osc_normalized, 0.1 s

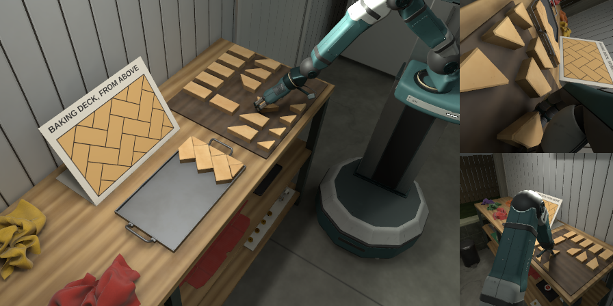R 382 -516 27, -19 -43 -88, 90 -43 2, 44, tips 15 15 124, 21 78 125, 4 71 125. Base. Camera 1478 -39 1114, -57 -32 -76, -52 85 3

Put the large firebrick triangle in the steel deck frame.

[0.000, 0.000, 0.000, 0.000, 0.000, 0.000, 0.41, 0.003, 0.071, -0.009, 0.000, -0.042, -0.009, 0.000, -0.007, -0.007, 0.000, 0.000, 0.000]
